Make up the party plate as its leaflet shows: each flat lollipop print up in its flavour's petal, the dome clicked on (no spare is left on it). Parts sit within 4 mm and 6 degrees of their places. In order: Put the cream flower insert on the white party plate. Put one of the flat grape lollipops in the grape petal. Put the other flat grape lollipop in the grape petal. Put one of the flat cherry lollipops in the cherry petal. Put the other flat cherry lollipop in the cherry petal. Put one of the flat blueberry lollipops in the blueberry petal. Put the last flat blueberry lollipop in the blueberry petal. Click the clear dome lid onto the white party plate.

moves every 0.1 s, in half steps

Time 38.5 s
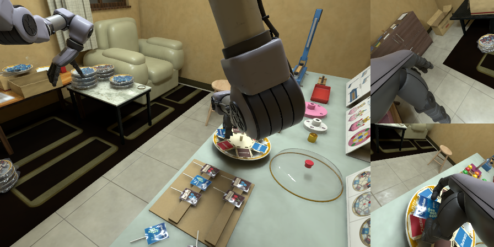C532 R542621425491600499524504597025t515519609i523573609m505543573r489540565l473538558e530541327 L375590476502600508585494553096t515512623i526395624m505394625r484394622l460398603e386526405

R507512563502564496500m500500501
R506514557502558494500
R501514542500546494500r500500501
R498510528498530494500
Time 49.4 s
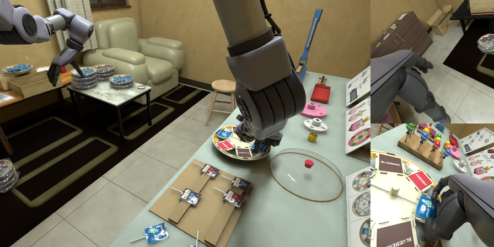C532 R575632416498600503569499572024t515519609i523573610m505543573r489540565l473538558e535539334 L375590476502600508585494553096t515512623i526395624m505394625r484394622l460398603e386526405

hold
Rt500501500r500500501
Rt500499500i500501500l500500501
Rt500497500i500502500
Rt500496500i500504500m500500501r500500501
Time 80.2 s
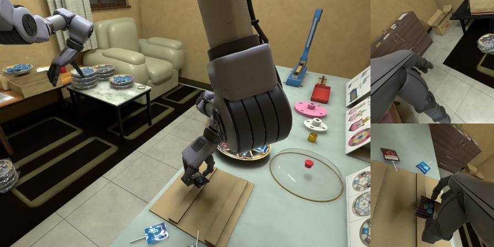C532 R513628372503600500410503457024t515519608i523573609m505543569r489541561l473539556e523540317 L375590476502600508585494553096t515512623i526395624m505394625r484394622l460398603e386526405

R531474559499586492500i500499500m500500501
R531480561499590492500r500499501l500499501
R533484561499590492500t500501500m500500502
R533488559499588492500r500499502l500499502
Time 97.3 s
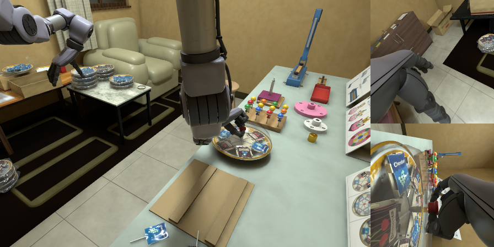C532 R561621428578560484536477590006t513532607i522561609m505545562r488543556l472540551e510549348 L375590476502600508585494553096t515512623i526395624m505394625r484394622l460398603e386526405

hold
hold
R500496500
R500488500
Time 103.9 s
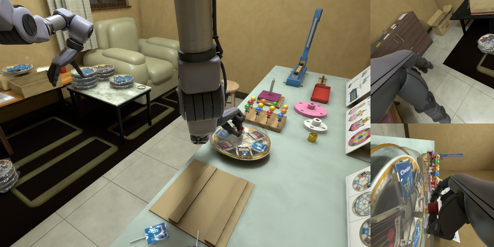C532 R559623430580558482536480591007t512531607i522561608m505545562r488543556l472540551e508550353 L375590476502600508585494553096t515512623i526395624m505394625r484394622l460398603e386526405

R502504500t502507498i499493497
Rt503509497i499491495
Rt503511496i499490494
R504502500500500500500t504513495i499488493
Rt504515494i499487493
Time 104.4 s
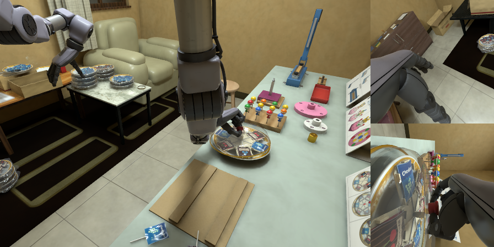C532 R559623430579558481536480591007t511531607i522560608m505545562r488543556l472540551e508550353 L375590476502600508585494553096t515512623i526395624m505394625r484394622l460398603e386526405

Rt505516494i499486492
R502502498
R502506498t505517493i499485492
R502512500
R502516498
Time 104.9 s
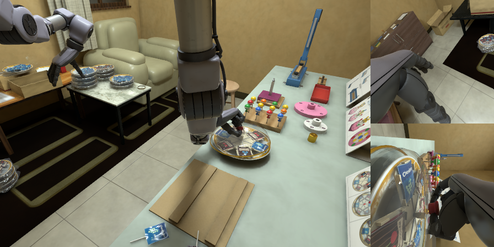C532 R559623431580557481536480591006t511531607i522560607m505545562r488543556l472540551e508550354 L375590476502600508585494553096t515512623i526395624m505394625r484394622l460398603e386526405

R502520496t507518493i499486493
R502524496
hold
R500524494
hold
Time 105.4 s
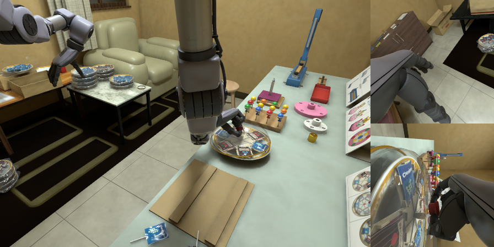C532 R560624431580558481536479591006t510531606i522559606m505545562r488543556l472540551e508550354 L376590476502600508585494553096t515512623i526395624m505394625r484394622l460398603e386526405

R500520494
R500516494
R500510496
R502502496
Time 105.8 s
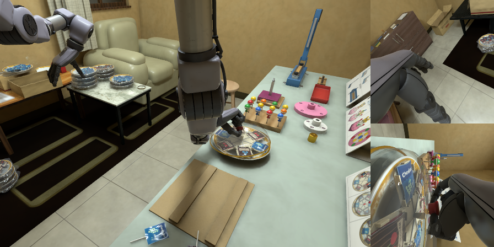C532 R559623431579558482536480591006t511531606i522559607m505545562r488543556l472540551e508550354 L375590476502600508585494553096t515512623i526395624m505394625r484394622l460398603e386526405

R502496496
R502494498
R502494498t505515494i499487493
R502494500t504513495i499489494
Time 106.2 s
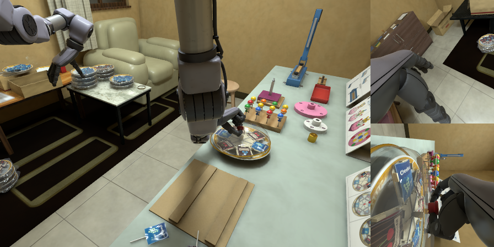C532 R560622430579558481536480591006t512532607i522560609m505545562r488543556l472540551e508550352 L375590476502600508585494553096t515512623i526395624m505394625r484394622l460398603e386526405

Rt504508497i500493496
Rt504507498i500494497
hold
Rt502507497
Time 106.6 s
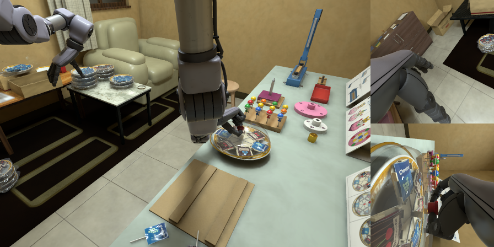C532 R560622430579558481536480591007t513531608i522561609m505545562r488543556l472540551e508550352 L375590476502600508585494553096t515512623i526395624m505394625r484394622l460398603e386526405

R500496500
R500490500
R500480500
R500476500
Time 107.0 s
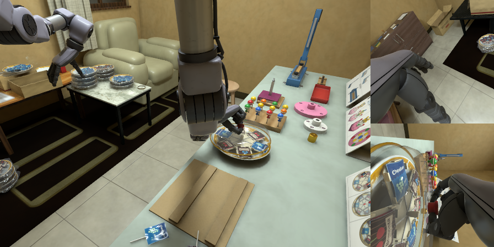C532 R560619430579558482536480591007t513531608i522561609m505545562r488543556l472540551e508550351 L375590476502600508585494553096t515512623i526395624m505394625r484394622l460398603e386526405

R500480500
R500486498
R500492500
hold
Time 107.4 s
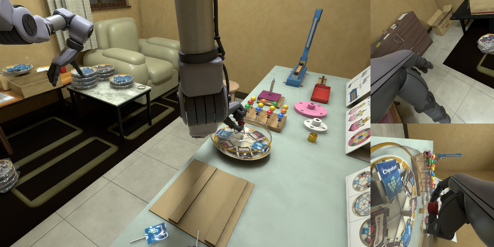C532 R560616430579558481536480591007t513531608i522561609m505545562r488543556l472540551e509550348 L375590476502600508585494553096t515512623i526395624m505394625r484394622l460398603e386526405

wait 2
R500502498t501507498
R502504496502500502500
R507508492504500504500
R509510491506500506500
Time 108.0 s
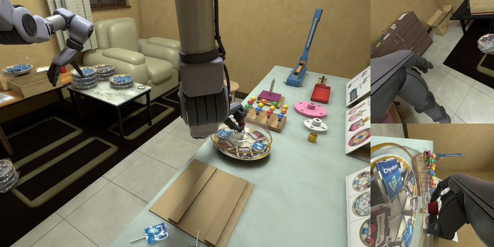C532 R560617430579559482536479591007t512531608i522561609m505545562r488543556l472540551e509550348 L375590476502600508585494553096t515512623i526395624m505394625r484394622l460398603e386526405

R509512487508500507500
R507512489508500507500
R505508492506500504500
R504504496
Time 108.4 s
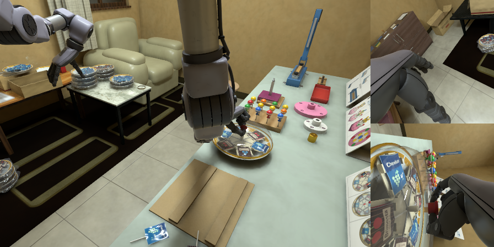C532 R562620427576564485537477590007t512531608i522561609m505545562r488543556l472540551e511549345 L375590476502600508585494553096t515512623i526395624m505394625r484394622l460398603e386526405

R502502498502500502500
hold
hold
R500504500
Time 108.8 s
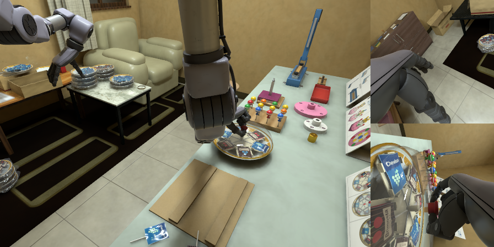C532 R562620427575564486537476590007t512531608i522561609m505545562r488543556l472540551e511549345 L375590476502600508585494553096t515512623i526395624m505394625r484394622l460398603e386526405

R500506500
R500508500
R500512500
R500510500
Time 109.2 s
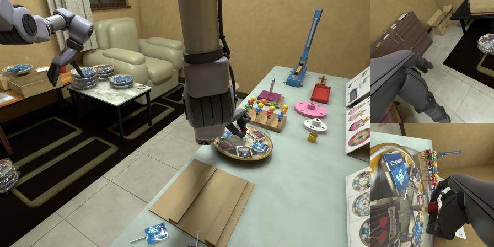C532 R562622427575564486537476590007t512531608i522561609m505545562r488543556l472540551e511549346 L375590476502600508585494553096t515512623i526395624m505394625r484394622l460398603e386526405

R500506500t501507498
hold
hold
Rt501509497i500491496
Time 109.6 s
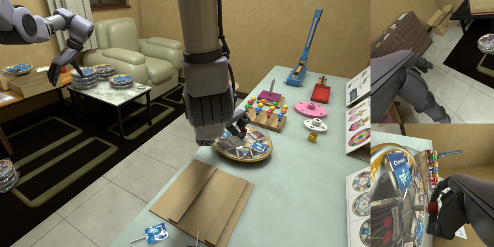C532 R562623427575564486537476590007t512531608i522561609m505545562r488543556l472540551e511549347 L375590476502600508585494553096t515512623i526395624m505394625r484394622l460398603e386526405

Rt501511496i499490495
R500502500t502514494i499487493
R500504500t502515493i499486492
R498506500t503517492i499485491
R498510500
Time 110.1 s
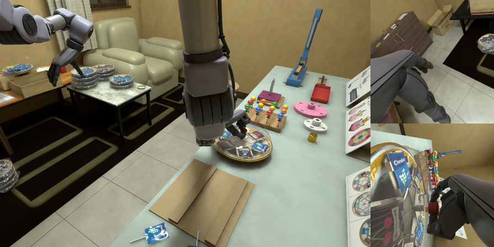C532 R562623427575564486537476590006t511532608i522560608m505545562r488543556l472540551e511549347 L375590476502600508585494553096t515512623i526395624m505394625r484394622l460398603e386526405

R498514498
R498516498i499486493
R496516498
Rt507517492i499486494
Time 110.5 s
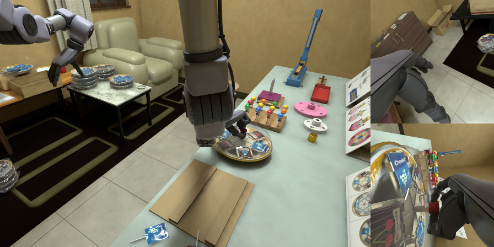C532 R562623428576564486538475589006t511532607i522560606m505545562r488543556l472540551e511549348 L376590476502600508585494553096t515512623i526395624m505394625r484394622l460398603e386526405

R496514496
R496510496
R496506496
R496500496
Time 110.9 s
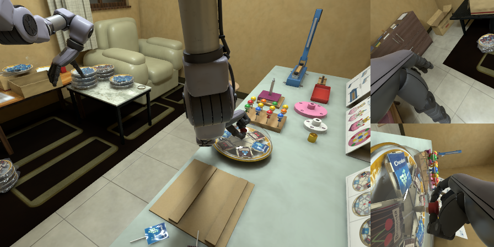C532 R562623428575565486537475589006t512532607i522560608m505545562r488543556l472540551e511549347 L375590476502600508585494553096t515512623i526395624m505394625r484394622l460398603e386526405

R498496496
R498492498
R500492500t505515493i499487493
R500496502t504513494i499488494
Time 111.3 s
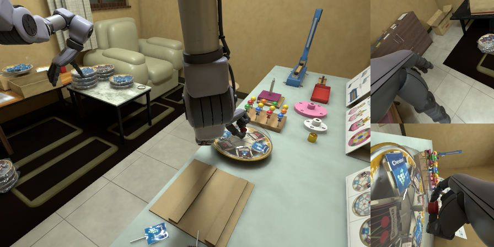C532 R562622427575564486537476590006t513532607i522561608m505545562r488543556l472540551e511549346 L375590476502600508585494553096t515512623i526395624m505394625r484394622l460398603e386526405

Rt503508497i499492497
Rt503507498i499494498
hold
Ri499493496
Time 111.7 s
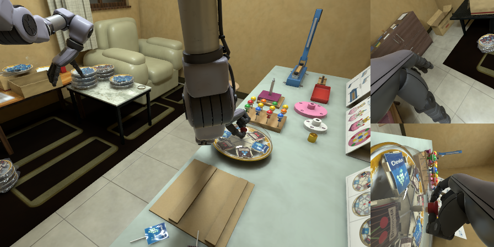C532 R562622427575564486537476590007t513531608i522561609m505545562r488543556l472540551e511549346 L375590476502600508585494553096t515512623i526395624m505394625r484394622l460398603e386526405

R500496500
R500490500
R500482500
R500480498
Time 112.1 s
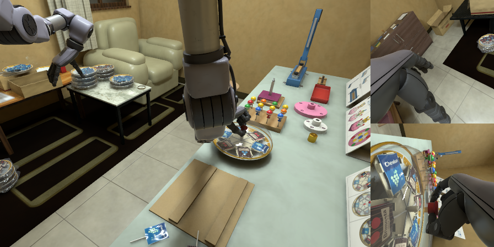C532 R562619427575564486537476590007t513531608i522561608m505545562r488543556l472540551e511549345 L375590476502600508585494553096t515512623i526395624m505394625r484394622l460398603e386526405

R500482498
R500488500
R500494502
hold
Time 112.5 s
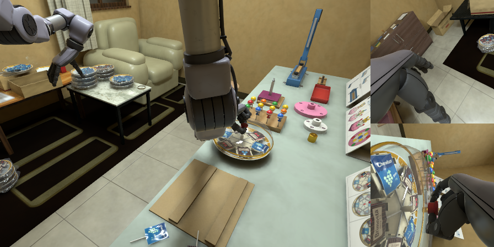C532 R562617427575564486537476590007t513531608i522561608m505545562r488543556l472540551e512549343 L375590476502600508585494553096t515512623i526395624m505394625r484394622l460398603e386526405

hold
R500506500500500498500
R500512500
R500518500498500500500
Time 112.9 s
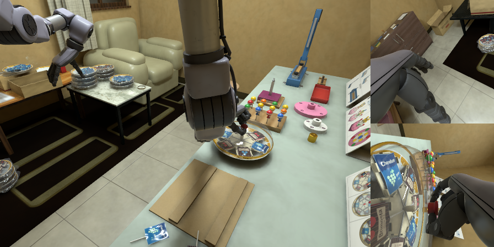C532 R562618427576564486537476590007t513531608i522561608m505545562r488543556l472540551e512549344 L375590476502600508585494553096t515512623i526395624m505394625r484394622l460398603e386526405

R500522500
R500522502498500500500
R500522500
R500518502
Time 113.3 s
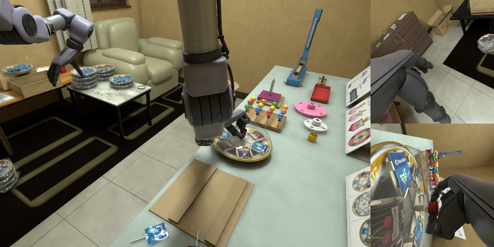C532 R562623427576563485537477590007t513531608i522561608m505545562r488543556l472540551e511549347 L375590476502600508585494553096t515512623i526395624m505394625r484394622l460398603e386526405

R500516500
R498520500t502510497i499492497
R498522500t505513496i499491497
Rt505515495i499490497
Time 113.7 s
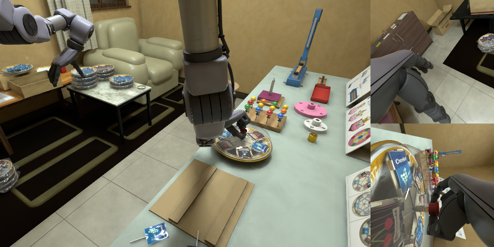C532 R563623427576563485537476590007t511530607i522559606m505545562r488543556l472540551e511549349 L376590476502600508585494552096t515512623i526395624m505394625r484394622l460398603e386526405

R496522498t506517494i499489496
Rt506518493i499488495
Rt506519493i499487495
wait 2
R494520498
R494516498
R494512498
R496504498
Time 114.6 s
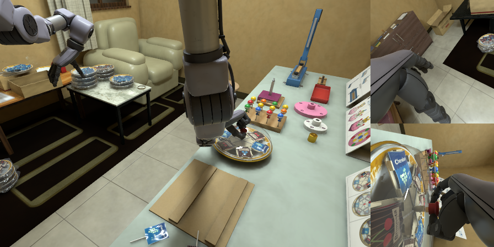C532 R563623427576564486537476590007t511530607i522559607m505545562r488543556l472540551e511549348 L376590476502600508585494553096t515512623i526395624m505394625r484394622l460398603e386526405

R496500498
R498494500
R498492500
R500490502i499485491
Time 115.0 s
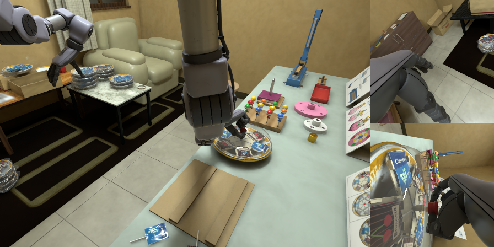C532 R562623427576564485537477590006t513532608i522560609m505545562r488543556l472540551e511549347 L375590476502600508585494553096t515512623i526395624m505394625r484394622l460398603e386526405

hold
hold
hold
R500500500
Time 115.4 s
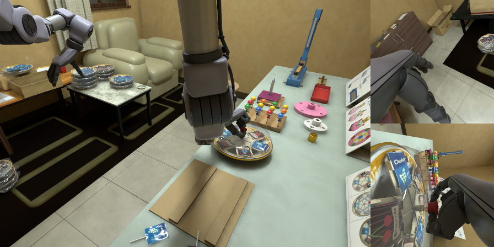C532 R562622427576563485537477590006t513532608i522560609m505545562r488543556l472540551e511549347 L375590476502600508585494553096t515512623i526395624m505394625r484394622l460398603e386526405

R500502500
R500504502
R500504502
R500504502
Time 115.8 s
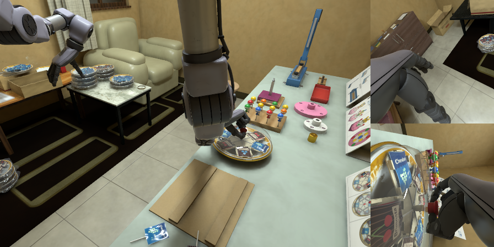C532 R562623427576563485537477590006t513532608i522560609m505545562r488543556l472540551e511549347 L375590476502600508585494553096t515512623i526395624m505394625r484394622l460398603e386526405

R500504500
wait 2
Rt502509496i499492496
Rt500499500i500499500
Ri500501500
hold
Rt501500500i500501500
Ri500501500
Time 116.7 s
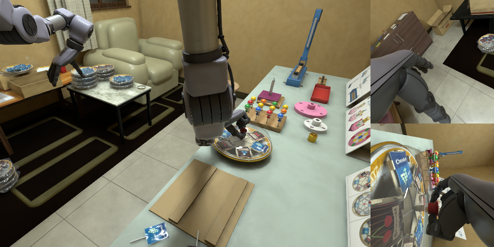C532 R562623427576563485537477590009t512529608i522562608m505545562r488543556l472540551e511549348 L375590476502600508585494553096t515512623i526395624m505394625r484394622l460398603e386526405

Rt501495501i501505500m500500501
Rt503491500i501510501m500499505r500498504l500499504
Rt504488500i501513501m500498507r500499505l501497505
Rt505488499m500498508r500499505l501498506
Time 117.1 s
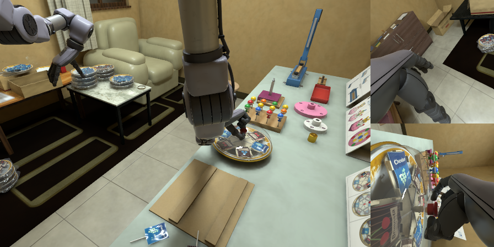C532 R562623428576563485537477590019t513524607i523571609m505543567r488542559l473539554e511549348 L375590476502600508585494553096t515512623i526395624m505394625r484394622l460398603e386526405

Rt505486500m500500506r500499505l500499505
Rt505488501m500501504r500499505
R494504494t506489500r500499504l500500502
R493496489m500500502
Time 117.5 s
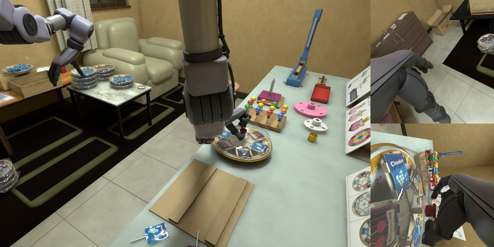C532 R562622429576563485537477590029t514516608i524576609m505544573r489541565l473538559e511549348 L376590477502600508585494553096t515512623i526395624m505394625r484394622l460398603e386526405

R487480493m500500501
R476456500
R465434509t499502499
R455424511500500498500t497504499
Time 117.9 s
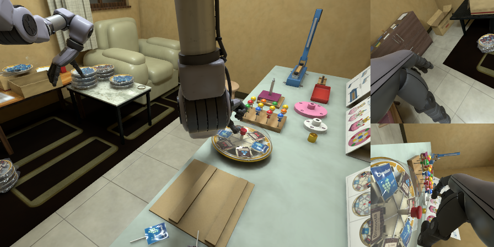C532 R556611429576564485537477590032t519513609i524576609m505543574r489540566l473538559e509549342 L375590476502600508585494553096t515512623i526395624m505394625r484394622l460398603e386526405

R449422510t496505499
R449422510
R457432509
R472454504
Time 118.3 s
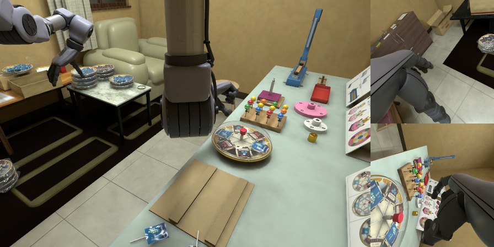C532 R546596431576564485537477590028t515517608i524576609m505543574r489540566l473538559e501550337 L375590476502600508585494553096t515512623i526395624m505394625r484394622l460398603e386526405

R486474503
R494490502
hold
R500500500
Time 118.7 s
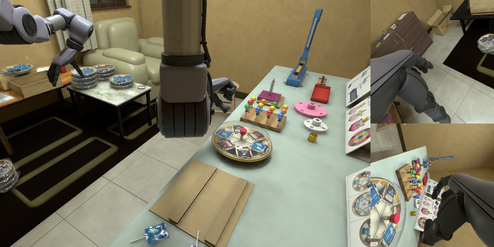C532 R545593431576563485537477590028t515517608i524576609m505543574r489540566l473538559e499550337 L375590476502600508585494553096t515512623i526395624m505394625r484394622l460398603e386526405

hold
hold
hold
hold
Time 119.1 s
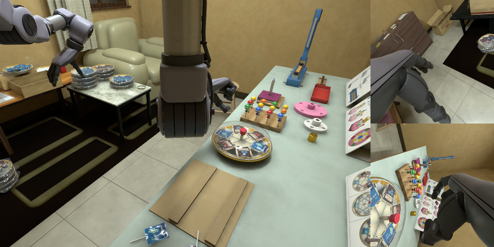C532 R545593431576563485537477590028t515517608i524576609m505543574r489540566l473538559e499550337 L375590476502600508585494553096t515512623i526395624m505394625r484394622l460398603e386526405

hold
hold
hold
hold
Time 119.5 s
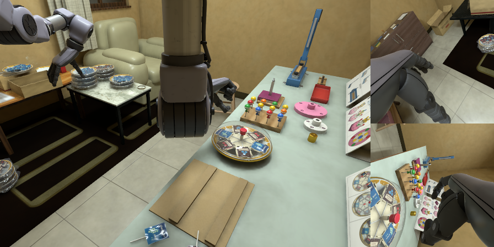C532 R545593431576563485537477590028t515517608i524576609m505543574r489540566l473538559e499550337 L375590476502600508585494553096t515512623i526395624m505394625r484394622l460398603e386526405

done
